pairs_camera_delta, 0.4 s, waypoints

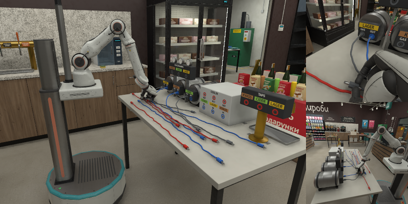R -65 -25 1826, -29 70 65, 79 -20 57, 1, tips 25 50 155, 26 79 157, 9 64 89, -15 61 80, -31 59 73. Base. Camera 1362, -1 -95 -32

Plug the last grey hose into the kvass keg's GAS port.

position x=-52 y=+9 z=-39 rotation rx=+0.3 ry=+0.2 rz=+0.3 grip=-1 thumb thumb_x=+3 thumb_y=+30 thumb_z=-17 index index_x=+6 index_y=-27 index_z=-19 middle middle_x=+0 middle_y=+0 middle_z=+0 ring ring_x=+0 ring_y=+0 ring_z=-1 little little_x=+0 little_y=+0 little_z=-1 | base forward=+0 left=+0 turn_left=+0.0
